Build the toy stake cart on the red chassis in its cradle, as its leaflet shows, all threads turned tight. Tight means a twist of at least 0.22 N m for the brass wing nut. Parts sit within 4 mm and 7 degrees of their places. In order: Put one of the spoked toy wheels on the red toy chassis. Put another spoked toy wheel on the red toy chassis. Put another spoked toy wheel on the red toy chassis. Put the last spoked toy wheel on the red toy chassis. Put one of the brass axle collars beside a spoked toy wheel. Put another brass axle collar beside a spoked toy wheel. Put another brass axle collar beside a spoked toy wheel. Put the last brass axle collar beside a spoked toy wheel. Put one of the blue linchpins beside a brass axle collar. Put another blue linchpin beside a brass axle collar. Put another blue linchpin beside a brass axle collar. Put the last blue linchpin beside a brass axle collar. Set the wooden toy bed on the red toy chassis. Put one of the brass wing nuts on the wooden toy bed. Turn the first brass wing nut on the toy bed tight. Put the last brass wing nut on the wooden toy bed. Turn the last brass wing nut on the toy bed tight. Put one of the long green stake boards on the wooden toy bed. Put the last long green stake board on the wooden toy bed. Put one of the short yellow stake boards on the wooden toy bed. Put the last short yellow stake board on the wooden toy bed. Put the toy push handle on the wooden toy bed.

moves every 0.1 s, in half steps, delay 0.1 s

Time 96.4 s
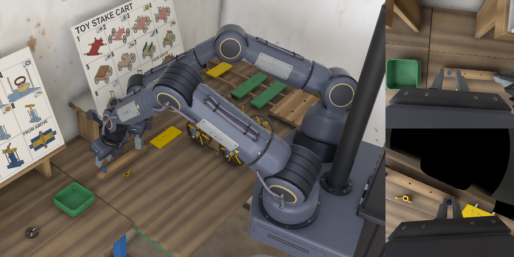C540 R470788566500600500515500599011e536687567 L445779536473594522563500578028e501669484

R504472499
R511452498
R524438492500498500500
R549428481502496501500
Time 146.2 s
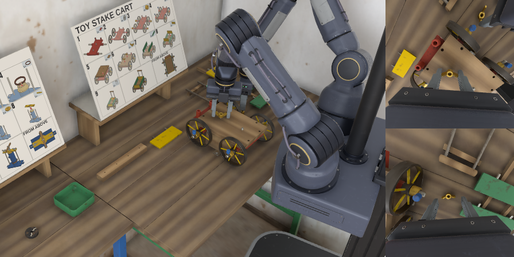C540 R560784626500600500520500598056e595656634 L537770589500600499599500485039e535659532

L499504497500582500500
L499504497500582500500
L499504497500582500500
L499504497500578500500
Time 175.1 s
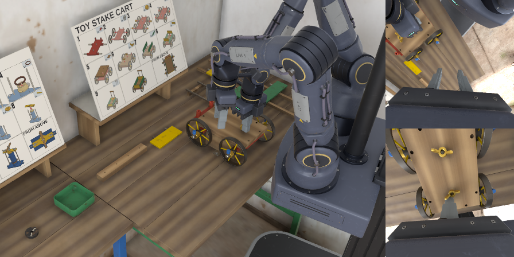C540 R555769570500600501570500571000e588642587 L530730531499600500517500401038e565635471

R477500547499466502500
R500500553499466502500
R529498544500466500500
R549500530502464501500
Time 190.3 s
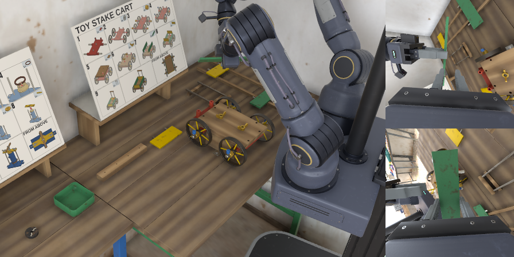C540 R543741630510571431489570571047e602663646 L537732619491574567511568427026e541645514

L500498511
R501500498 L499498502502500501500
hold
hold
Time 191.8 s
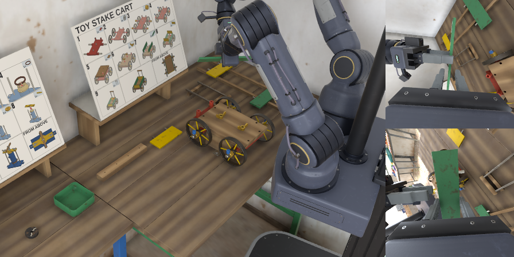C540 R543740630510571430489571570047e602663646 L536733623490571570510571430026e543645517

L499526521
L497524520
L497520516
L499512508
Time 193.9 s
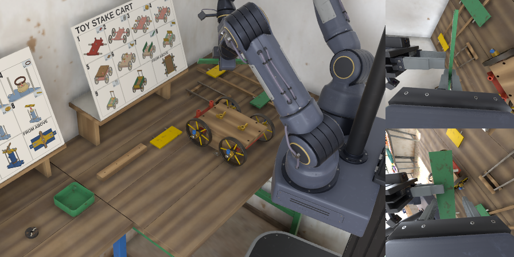C540 R543739632510571430490571570062e602663646 L535739625492575566505566425006e538651521

R549526541519480511500 L502500384459542509500
R569558533526472516500 L500514379454546509500
R577574527532468518500 L498528379452548511500
R579576528534468518500 L496538380451548513500
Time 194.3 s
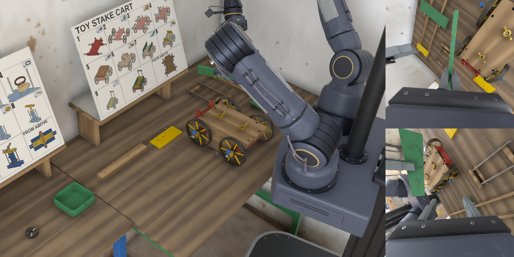C540 R552743640513580442474560576065e607660646 L535739602501590544478543413006e528655505

R579576528534466518500 L494556392454546511500
R579576530534466518500 L491568410459540509500
R579576530534468518500 L492568432468532508500
R577574529532470518500 L494552451476522507500
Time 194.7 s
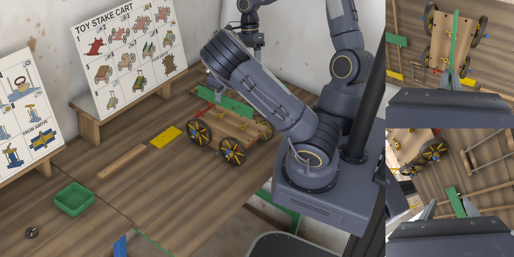C540 R566758646513592463452539579065e616655644 L533748582503599516450516415006e525658502

R573570528532470518500 L497534467485514505500
R567564526530470517500 L498520482492508504500
R555552519524476515500 L499510491
R542538515518482510500 L501502496498500499500
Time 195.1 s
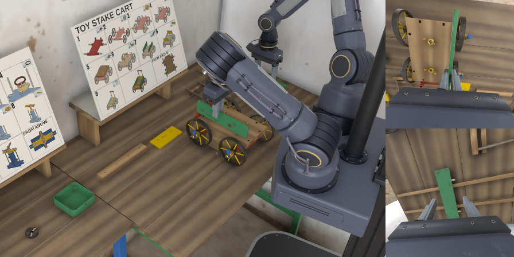C540 R583775653505599490429511570065e622652643 L532758573500600501437500422006e524660506

R526524509513488507500
R516514503508492503500
R506504500504498501500
R503500499502500501500
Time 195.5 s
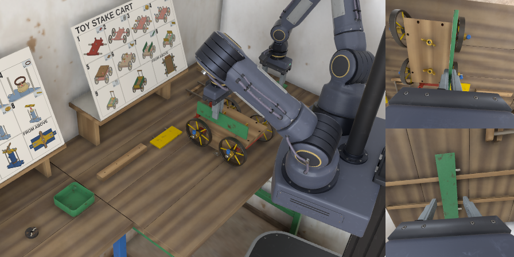C540 R589782655500600499422501563065e622653644 L532759573500600500437500422006e523660506

hold
hold
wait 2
L501502498
L501506498502502501500
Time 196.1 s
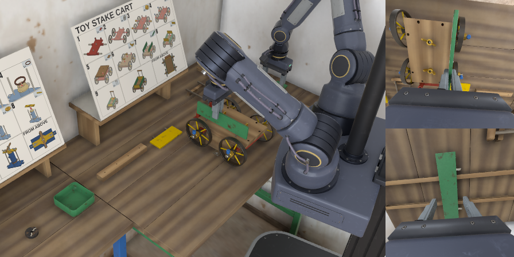C540 R590782655500600500422500563065e622653644 L532759573500600500437500422006e523660506

L499508497
L499508496
L499510496e491512501
L501510498
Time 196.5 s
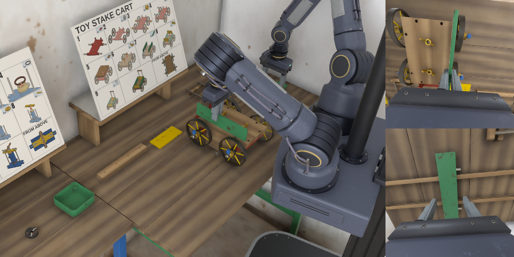C540 R590782655500600500422500563065e622653644 L532760573500600500437500423006e523661506

L501510498500502500500
L501510498
L501510498
L501510498
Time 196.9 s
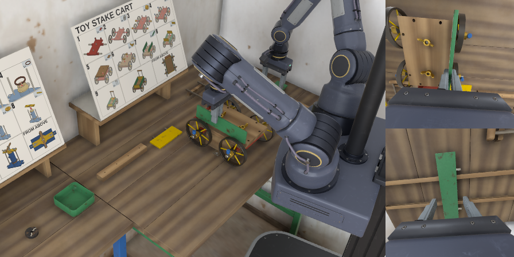C540 R590782655500600500422500563065e622653644 L532763573500600500436500423006e522663507

L501512496
L501510496
L501506498
L499504497
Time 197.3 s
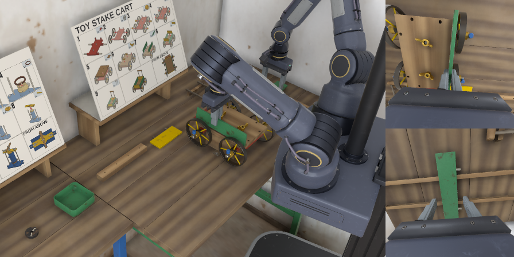C540 R590782655500600500422500563065e622653644 L532765573500600500436500423006e521664508

hold
hold
hold
R501508498 L501500498500500500511
R501518498e493516513
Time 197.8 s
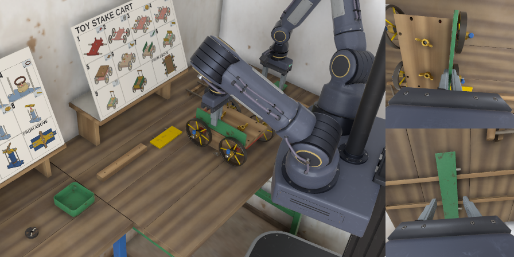C540 R590782655500600500422500563065e622653644 L531766573500600500436500423006e521664508

R499528496
R501534496
R499532496
R501524496
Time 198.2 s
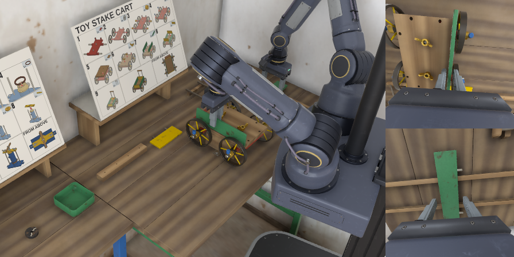C540 R589787655500600500422500563065e619657646 L531766573500600500436500423017e521665508

R501514496
R501508496500500500460
R501502498500500500460 L501500496
R501500498500500500460
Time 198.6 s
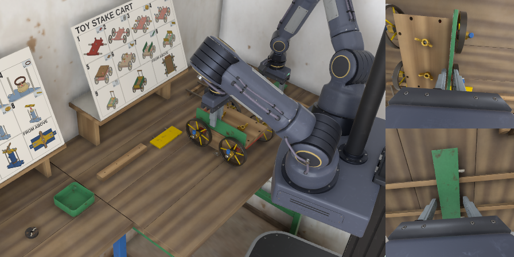C540 R589791655500600500422500563065e616659648 L531766573500600500436500423017e521665508

hold
R501498498502500501460
R501498498502500501490
R501496498500500500490
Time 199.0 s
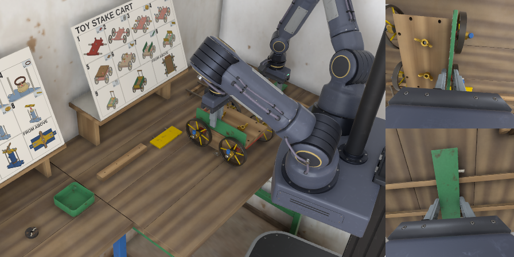C540 R589792655500600500422500563047e616659648 L531766573500600500436500423017e521665508

R501486498500500500490
R501472498500500500500 L501496498
R500452494498502499500 L501484498
R495436490493504495500 L504468501502498501509
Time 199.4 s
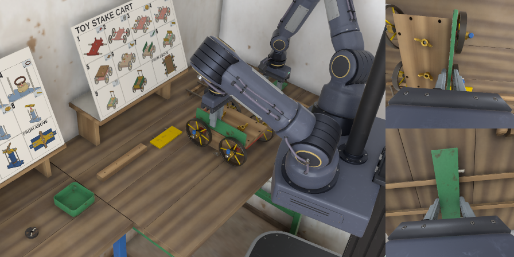C540 R589789655500600500422500563047e618657647 L531766573501600500436500423017e521665508

R485418478481512489500 L513454517506490500500
R473404463468520482500 L522448540511478498500
R465404449459526477500 L537454570519464494500
R457412442454530473500 L549466591526452492500
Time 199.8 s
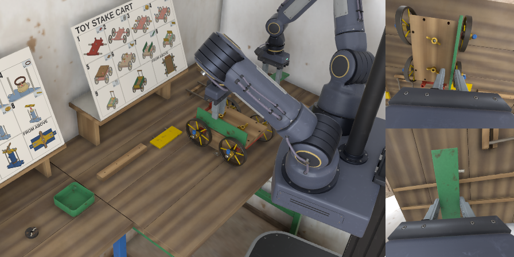C540 R586773651507599488428513568047e625651642 L534757577501600504442504418026e523661507

R454432439449532471500 L554472600528446493500
R450448436447534471500 L555472604530444492500
R450464438447534471500 L550472598529446491500
R450470438447534471500 L548472593528448493500
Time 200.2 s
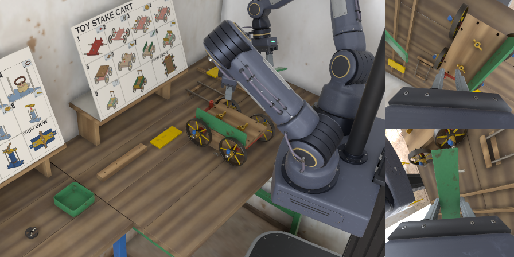C540 R577758639518586452450550571047e620655645 L544751598501597524476524406026e529657516

R449482440449534471500 L541476578524458493500
R450494444452532473500 L533480558519468494500
R457504453459526477500 L518486534512478496500e519494524
R468508465470520483500 L510492519507486498500e510498514
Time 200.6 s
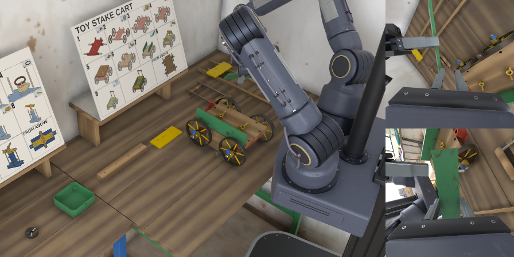C540 R566754627518559421480581555047e610668652 L552746615496592539507539408026e538653526

R481506476481514489500 L506496508
R488504485489510494500
R494500492494504498500
hold
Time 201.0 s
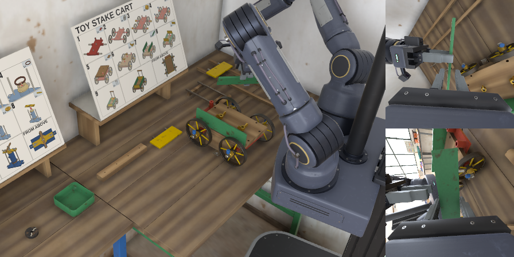C540 R561756622513543411493590542047e606676656 L554745618494591542513542410026e539653528

R503498499500500500500
hold
hold
hold
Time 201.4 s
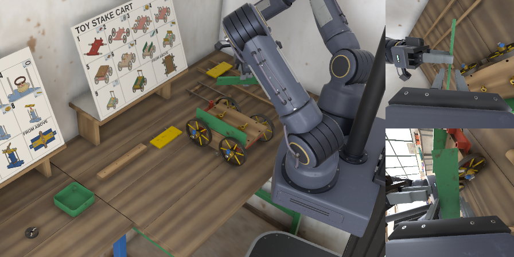C540 R561756622513542410494591542047e606676656 L554745618494591542513542410026e539653528

L500508500
L499518504
L499528510
L498532512499500502500
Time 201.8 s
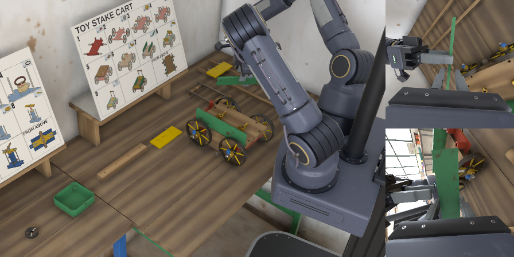C540 R561756622513542410494591542047e606676656 L553748618494591541513542410026e539653529

L499530510
L500524506
L501516504
L499508502500500500474
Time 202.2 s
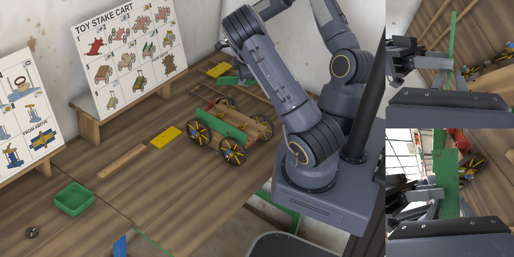C540 R561756622513542410494591542047e606676656 L553754621493591541513541410026e539656534

hold
hold
hold
hold
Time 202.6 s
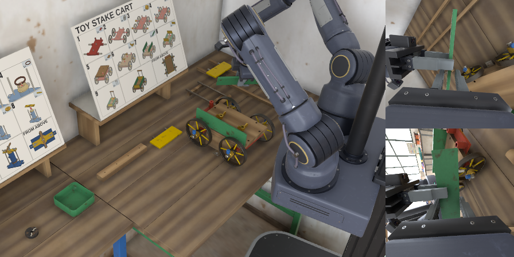C540 R561756622513542410494591542047e606676656 L553755621493591541513541410019e539657535

L501500496
hold
R501498498
R501498498500500500515
L501500496
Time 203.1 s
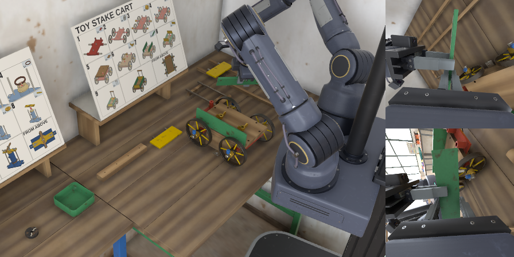C540 R561756621513542410494591542047e606676656 L553755622493591541513542410006e539657535

hold
hold
R501498498
hold
R500498500
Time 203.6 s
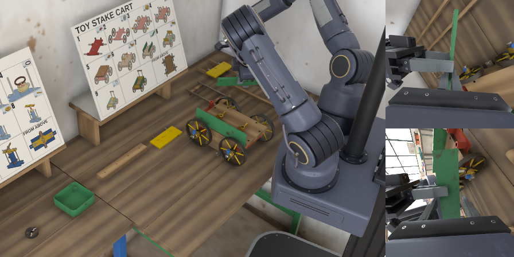C540 R561756622513542410494591541062e606676656 L553755621493591541513541410006e539657535

R499492510
R496486528502500501503 L501494496
R490488554509496505500 L500476487496508501500
R484498575519488511500 L500454477490520503500
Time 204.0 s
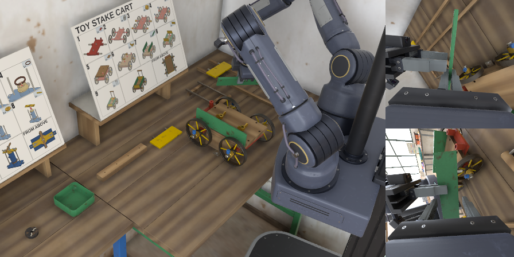C540 R560754626513543411493590542062e606676656 L553754621494591540512541410006e539657535

R475524589534478518500 L499436461482534504500
R469546599546470525500 L499430449475548506500
R466558609555466530500 L498450438470558506500
R465558606557466531500 L497490435468560508500
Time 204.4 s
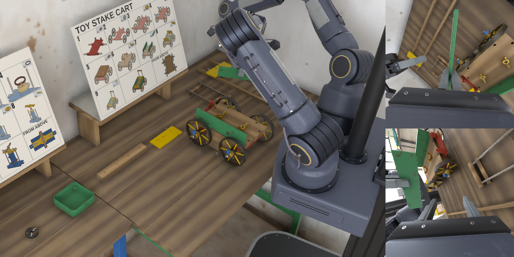C540 R554761646519567428472574561065e602679655 L553742613500596528485528405006e535656527

R463558610557466531500 L497534435468560508500
R461558611557464531500 L498566440470556506500
R459554611557464531500 L498574453479542505500
R459548604555466530500 L497562467485528505500
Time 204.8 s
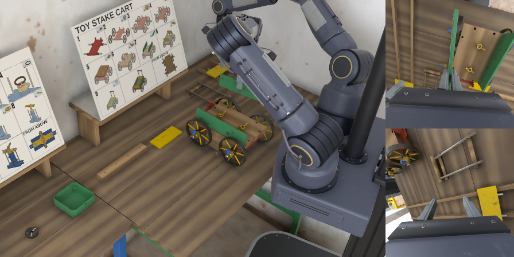C540 R548771667516590459446543573065e597681654 L552748602502600508449508414006e531660527

R466540590548472527500 L499542478490518503500
R474530569537478521500 L500524487
R482518545525484513500 L500510494500504500500
R489510524516490508500 L501502496500502500500
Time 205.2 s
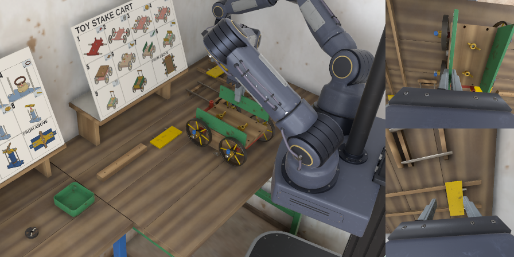C540 R540781687503600495426505567065e596681653 L551758597500600500437500422006e529665530

R495504509 L501498498
hold
hold
hold
hold
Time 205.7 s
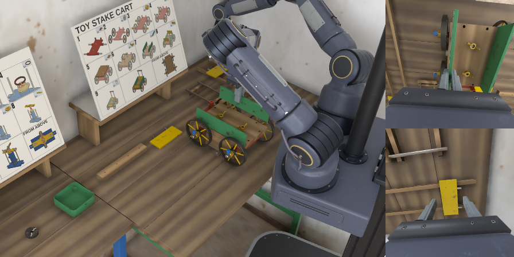C540 R539782690501600500424501565065e595682653 L551758597500600500437500423006e529665530

hold
L501502498
L501504498
L501508498
L500508500
L501510498
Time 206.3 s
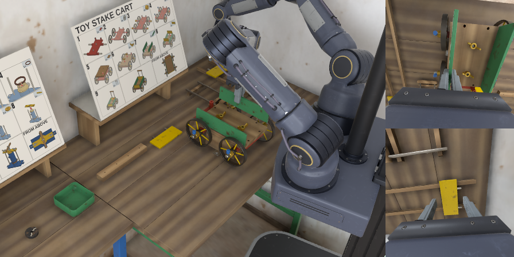C540 R539782690501600500424500565065e595682653 L551760597500600500437500423006e529666531

L501510498
L501510498
L501510498
L501510498
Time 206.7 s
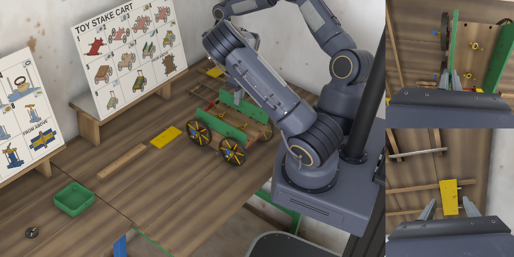C540 R539782690501600500424500565065e595682653 L551762598500600500437500423006e528667532

L501508496e494510504
L501508496e494512504
L501508496
L501508496
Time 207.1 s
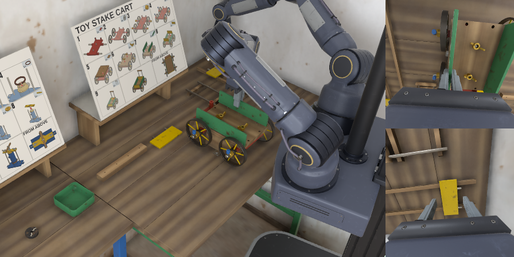C540 R539782690501600500424500565065e595682653 L551764598500600500437500422006e527668532

L501504498
L501502498
hold
R501498498
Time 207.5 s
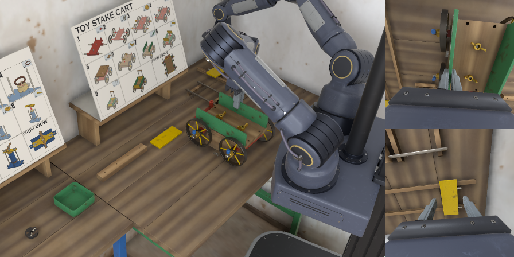C540 R539782690501600500424500565065e595682653 L551765598500600500437500423006e527669533

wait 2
R501506496 L501500496500500500511
R501518496
R499528496
R499534496
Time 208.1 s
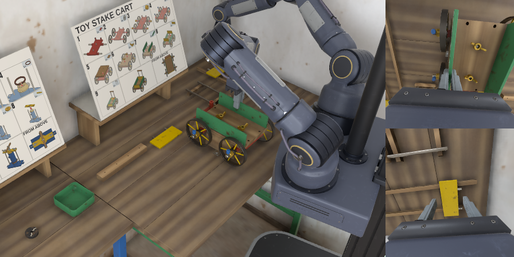C540 R539784689501600500424501565065e595683654 L551765598500600500437500423006e527669533

R500530494
R501524496
R501514496
R501508496501498503460
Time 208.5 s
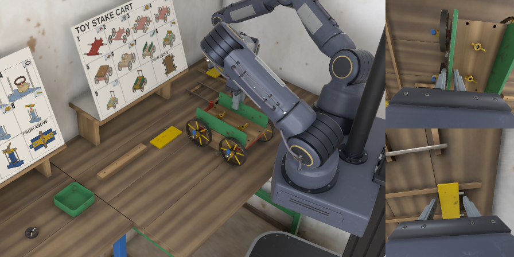C540 R539790689501600500424501565065e593687654 L551766597500600500437500423017e527669533

R501502496501498503460
R501498498500500500460
hold
R499498497500500500460
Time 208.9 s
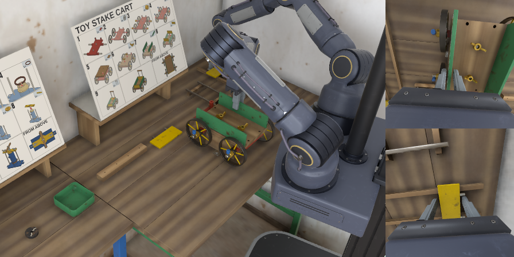C540 R539792689500600500424500565053e593687655 L551766597500600500437500423017e527669533

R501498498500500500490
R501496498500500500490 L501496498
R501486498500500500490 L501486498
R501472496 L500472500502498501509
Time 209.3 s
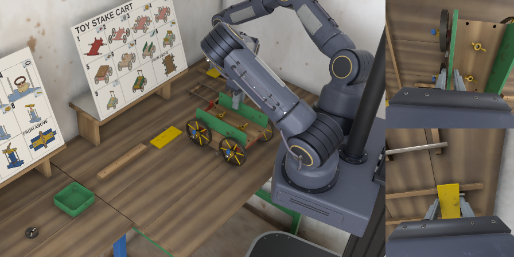C540 R539792689500600500424500565047e593688655 L551765598500600500437500423017e527669533

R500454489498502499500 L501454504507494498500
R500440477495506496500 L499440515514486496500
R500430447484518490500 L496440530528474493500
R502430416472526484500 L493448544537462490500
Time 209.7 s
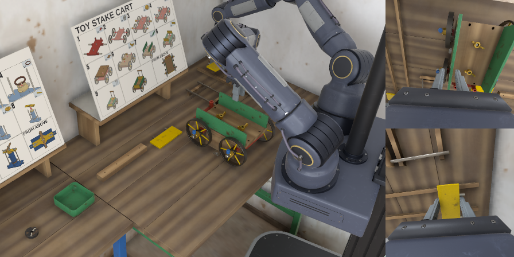C540 R539782686502600497426503567048e595682653 L551755600501600508443507418026e528665529

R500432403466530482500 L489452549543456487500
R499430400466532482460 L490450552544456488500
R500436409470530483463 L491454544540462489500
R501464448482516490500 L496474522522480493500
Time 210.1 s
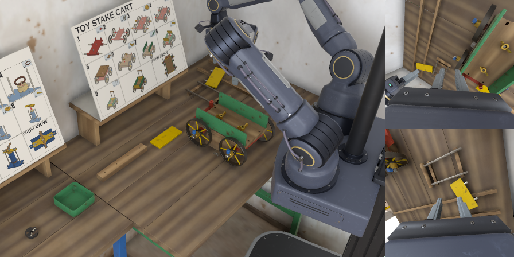C540 R538767666510596473444528578037e594676650 L549745611503593538471537412026e529659520

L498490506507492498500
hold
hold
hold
